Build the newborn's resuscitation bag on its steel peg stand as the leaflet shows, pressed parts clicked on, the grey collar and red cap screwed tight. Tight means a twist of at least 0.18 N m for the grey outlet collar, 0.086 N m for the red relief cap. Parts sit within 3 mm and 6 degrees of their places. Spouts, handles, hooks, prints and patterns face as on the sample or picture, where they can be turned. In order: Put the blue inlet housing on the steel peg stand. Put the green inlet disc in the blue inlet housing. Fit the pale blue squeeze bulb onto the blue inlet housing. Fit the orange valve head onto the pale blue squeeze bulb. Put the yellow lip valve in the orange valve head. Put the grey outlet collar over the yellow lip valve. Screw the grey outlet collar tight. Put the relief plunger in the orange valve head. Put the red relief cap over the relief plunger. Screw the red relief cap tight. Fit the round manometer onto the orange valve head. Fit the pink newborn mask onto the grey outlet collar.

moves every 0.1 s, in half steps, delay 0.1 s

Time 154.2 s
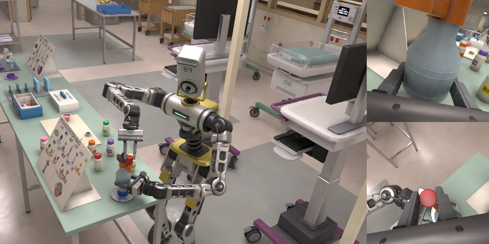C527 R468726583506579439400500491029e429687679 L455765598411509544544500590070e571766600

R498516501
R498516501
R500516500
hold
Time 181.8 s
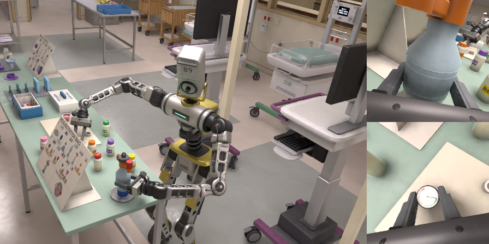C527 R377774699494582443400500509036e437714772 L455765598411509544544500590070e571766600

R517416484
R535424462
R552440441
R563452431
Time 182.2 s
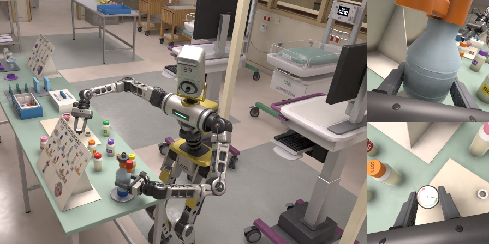C527 R383759693494582443400500510036e439714773 L455765598410509544544500590070e571766600

R566458428
R566462428
R566462428
R566460428
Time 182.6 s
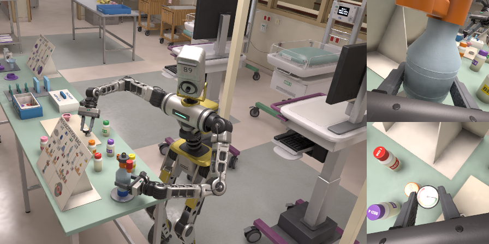C527 R397750677494582443400500510036e436712770 L455765598410509544544500590070e571766600

R566460428
R564462429
R564462429
R566462428499498498500
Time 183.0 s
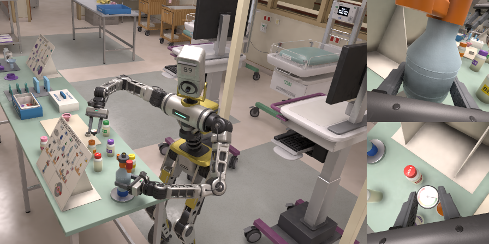C527 R412741661494582443400500509036e428707761 L455765598410509544544500590070e571766600

R566464428e465460439
R566466428
R568464427
R568468427
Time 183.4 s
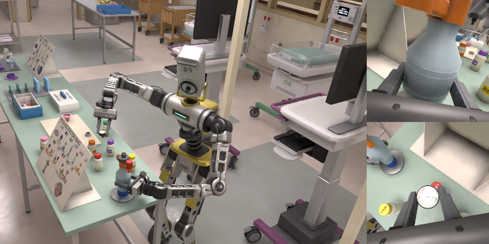C527 R427733645495582443400500509036e421697745 L455765598410509544544500590070e571766600

R568470427
R567472425
R566474428e499452406
R556480439e506456422
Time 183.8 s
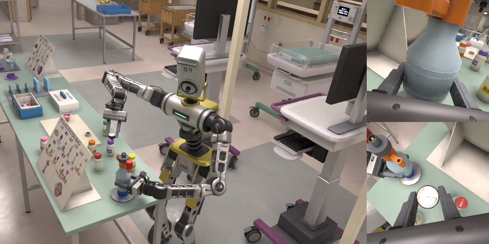C527 R442727629495582443400500509036e418687724 L455765598410509544544500590070e571766600

R543484454
R530490469
R518492481
R508496490
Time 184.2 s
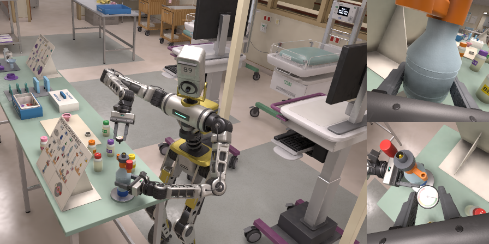C527 R451724620495582443400500509036e420682714 L455765598411509544544500590070e571766600

R506498493
hold
hold
hold
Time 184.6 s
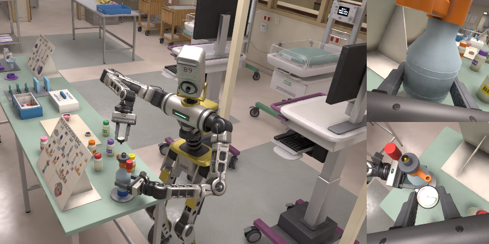C527 R452723618495582443400500509036e420682713 L455765598411509544544500590070e571766600

R499506483
R497514464
R495520450
R495524447
R496528462
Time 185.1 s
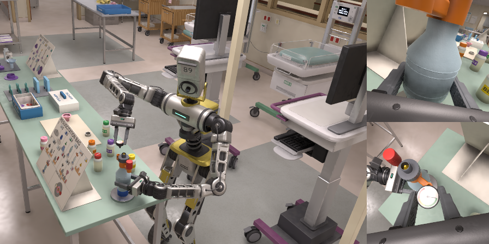C527 R451727610495582443400501509036e421683704 L455765598410509544544500590070e571766600

R498528481
R500524496
R500520500
R500512500
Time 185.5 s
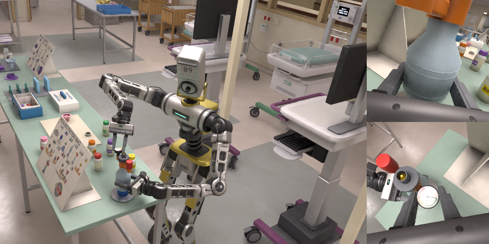C527 R451733606495582443400500509036e421685702 L455765598411508544544500590070e571766600

hold
hold
R500508500
R500516500
R500522500
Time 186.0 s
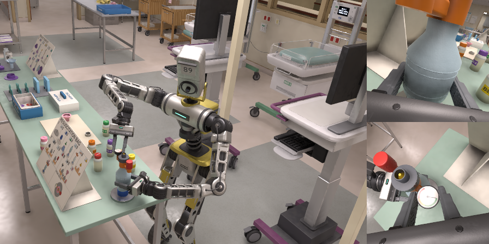C527 R451733606495581442400500509036e420685702 L455765598410509544544500590070e571766600

R500530500
R500538500
R500542500e500508491
R501542497
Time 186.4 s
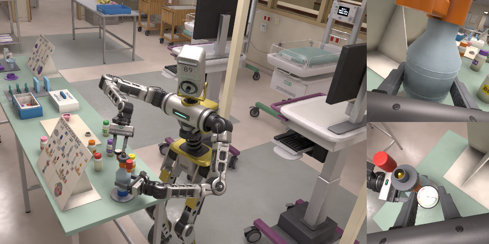C527 R451734606495580440400500509036e420686702 L455765598410509543544500590070e571766600

R501542497
hold
R502542499508500498500
R502540499
R501530497
R501518497
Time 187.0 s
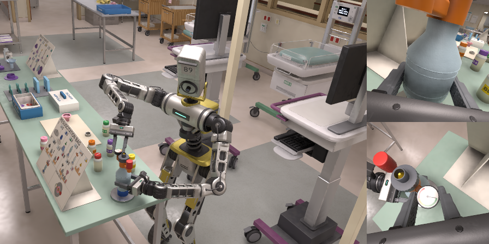C527 R451734606495580440400500509036e420685702 L455765598410509543544500590070e571766600

R501508497
R500500500
R500496500
R500494500
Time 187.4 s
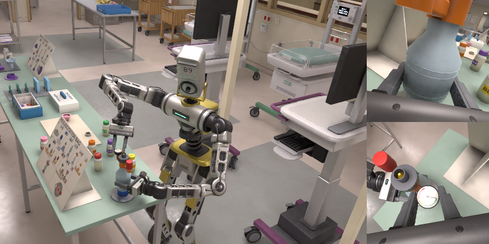C527 R451733606495582442400500509036e421685702 L455765598411509544544499590070e571766600

hold
R501494502
R501496502
hold
R501498502500500500518
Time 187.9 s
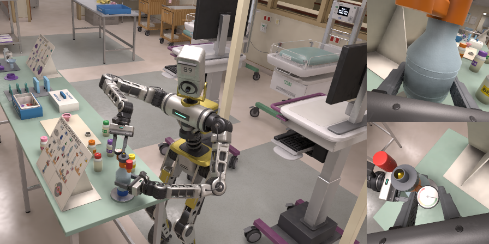C527 R451733606495582443400500509036e421685701 L455764598411508544544499590070e571766600

hold
hold
hold
R500502500502500499500
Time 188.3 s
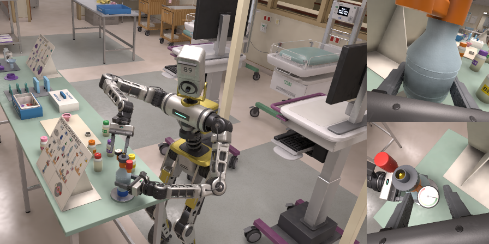C527 R451733606495582442400500509054e421684702 L455765598411509544544500590070e571766600

hold
hold
R501478511500502500522
R497460528500506500500
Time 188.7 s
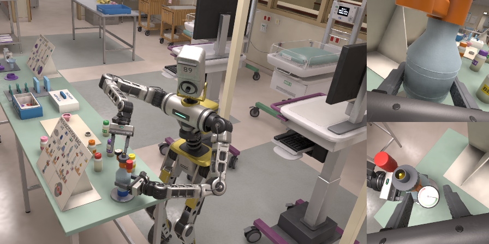C527 R451731607495582443400500509066e421684702 L455765598411509544544500590070e571766600

R477466555500514500500
R453482579500524500500e491496581
R441496591498528501500e492508594
R437508593498528501500e494522597
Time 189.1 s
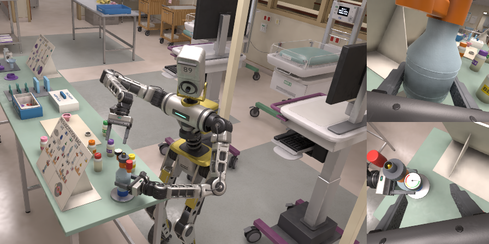C527 R441726625484581444404500527076e419683718 L455765598411509544544500590070e571766600

R436516591500528500500e500530595
R434518592500530500500
R436520591500530500500
R436522591500530500500
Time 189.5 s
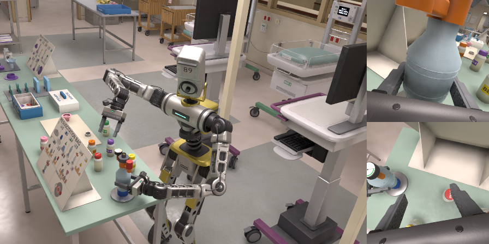C527 R428730643474581448411500546076e420692740 L455765598411509544544500590070e571766600

R435524589501528502500
R436524591501528502500
R436524591500530500500
R436524591500530500500
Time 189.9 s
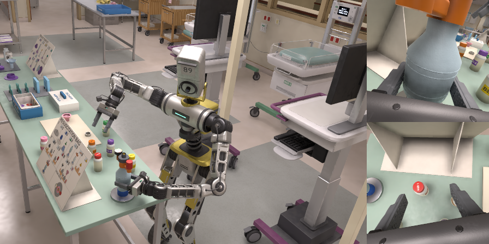C527 R413735663462581454423501564076e427704759 L455765598411509544544500590070e571766600

R438526590501528502500
R438528590501530502500
R436526591500530500500e550546545
R437526593500528500500
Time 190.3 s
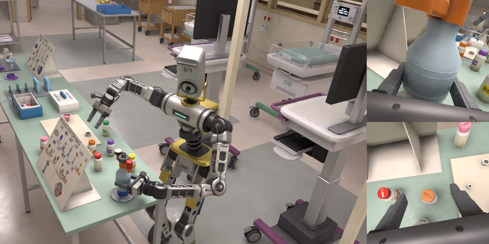C527 R399741683453580464440500580076e438715772 L455765598411509544544500590070e571766600

R439526592501528502500
R439528592501530502500
R438528590500530500500e539528524
R438528590500530500500e533524518
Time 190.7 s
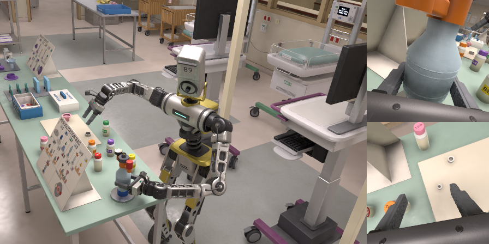C527 R385747704446580475459500591076e448722779 L455765598411509544544500590070e571766600

R441526591501530502500e529516515
R441526591501530502500e523512511
R439528592501528502500e517508508
R440530594501528502500e511506504
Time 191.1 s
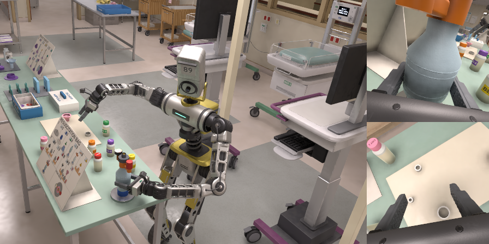C527 R372753724441580488480500598076e453725781 L455765598410509544544500590070e571766600

R441528591501530502500e503502501
R441526591499530503500e497498499
R441528591501528502500e491498495
R441528591500528500500e486494493
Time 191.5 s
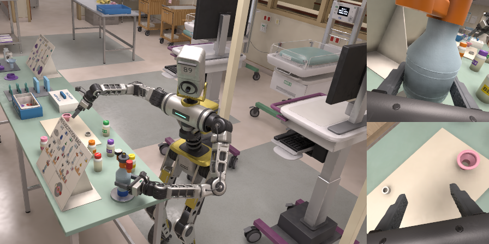C527 R358760745439579501502500600076e453725781 L455765598411509544544500590070e571766600

R442526588501530502500e480494489
R445526587501528502500e474492486
R453520570501522502500e476488487
R466514551501516502500e479490488
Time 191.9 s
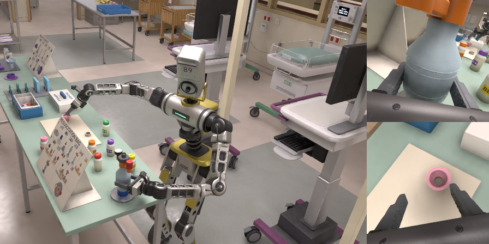C527 R346766765441579515523500597076e448723778 L455765598411509544544500590070e571766600

R483506525501510502500
hold
R499500498
hold
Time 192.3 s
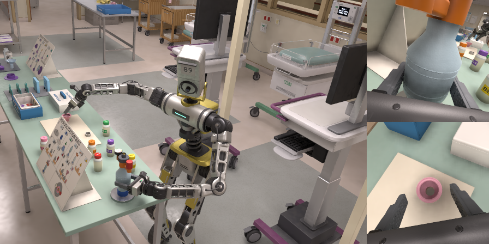C527 R344766767441579517526500596076e446722778 L455765598411509544544500590070e571766600

R498504501
R492518502
R486534502
R480542505
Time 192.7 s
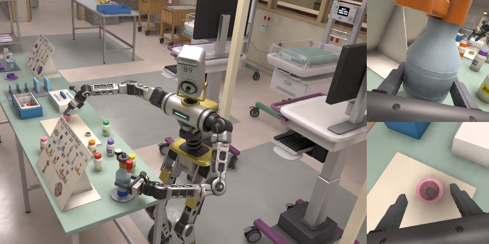C527 R342770767441579517526500596076e445721776 L455765598410509544544500590070e571766600

R480542505
R484534503
R488524503
R495514503
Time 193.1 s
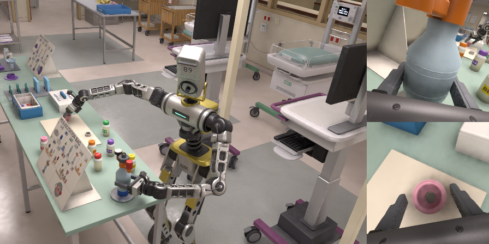C527 R339778768441579517526500596076e440719773 L455765598411509544544500590070e571766600

R498504501
hold
hold
R500500500500500500460
R500500500500500500460
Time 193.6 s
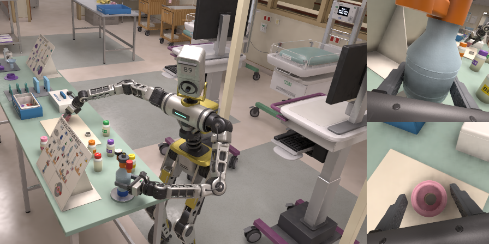C527 R338779768440579517526500596064e440718773 L455765598411509544544500590070e571766600

R500500500500500500460
R500500500500500500490
R500500500500500500490
R500500500500500500490
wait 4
R500476500500498500500
R504454494500494500500
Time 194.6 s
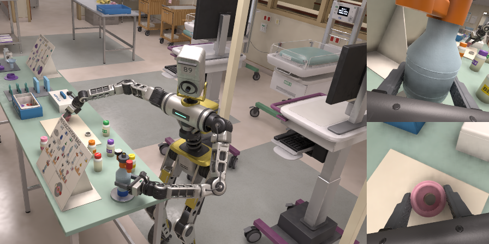C527 R338777768440579516526500597056e440719774 L455765598411509544544500590070e571766600

R519446465499486498500
R534448436500478500500
R546456417500474500500e532516521
R551464410500474500500e527516516
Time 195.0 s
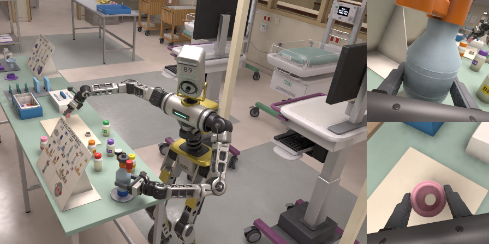C527 R345765756439579507511500599056e446721778 L455765598410509544544500590070e571766600

R552468408500474500500e518512510
R554470407500474500500e515506509
R556470406499472498500e509504505
R559472407499472498500e506500504
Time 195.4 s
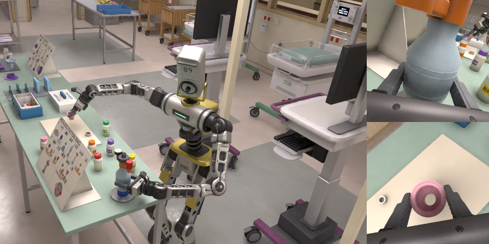C527 R358758736438579495491499600056e450723780 L455765598411509544544500590070e571766600

R559472409497474499500e503498503
R560472411497474499500e497498499
R560472411500472500500e490498493
R562470410500472500500e485494491
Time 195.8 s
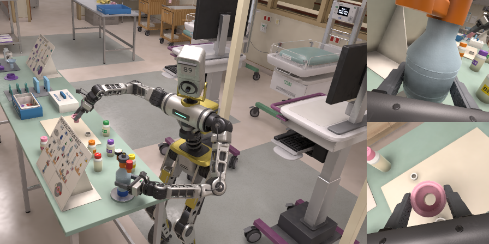C527 R373751713441578481469500595056e449722780 L455765598411509544544500590070e571766600

R562470410499474498500e476488487
R563472412499474498500e473486484
R564472414500472500500e472482482
R564470414500472500500e465480476
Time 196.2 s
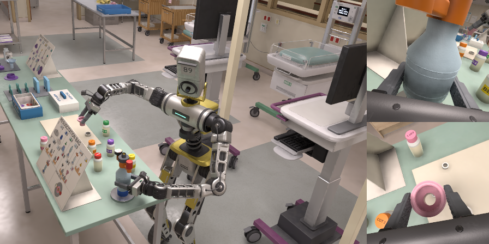C527 R385745696446579471452500588056e444719776 L455765598411509544544500590070e571766600

R564470414500474500500
R564470414499474498500
R566472414499472498500
R567472416500472500500
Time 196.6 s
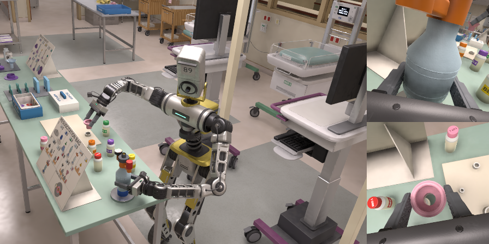C527 R402738675454579459433500574056e435712769 L455765598410509544544500590070e571766600

R567470416498474501500
R567470416500474500500
R567470416499474498500
R567472416499474498500e466442432
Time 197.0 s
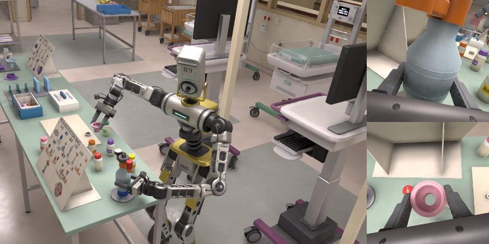C527 R415732659462579452421500562056e425702755 L455765598410509544544500590070e571766600

R568472418500472500500
R571468419498472501500
R571470419498474501500
R571472419500474500500
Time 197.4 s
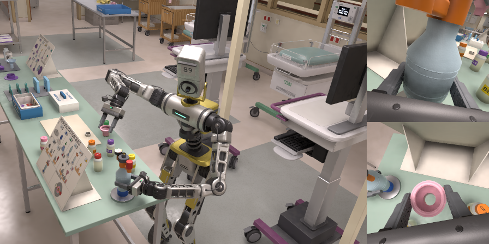C527 R431725641472579445410499544056e420689738 L455765598410509544544500590070e571766600

R572472421499474498500e497452418
R572470421497474499500e504454419
R572470423498472501500e509460419
R571472425500472500500
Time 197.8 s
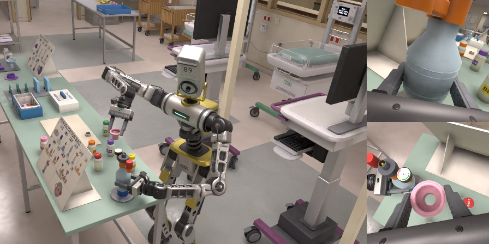C527 R447719623484579440403500525056e421679719 L455765598410509544544500590070e571766600

R562476434500478500500
R551480448499482498500
R534486464497488499500
R519492480498492501500
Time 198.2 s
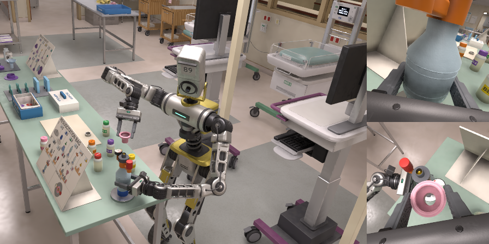C527 R459715611493579439401500511056e423676706 L455765598410509544544500590070e571766600

R510494489
R507496492500498500500
hold
hold
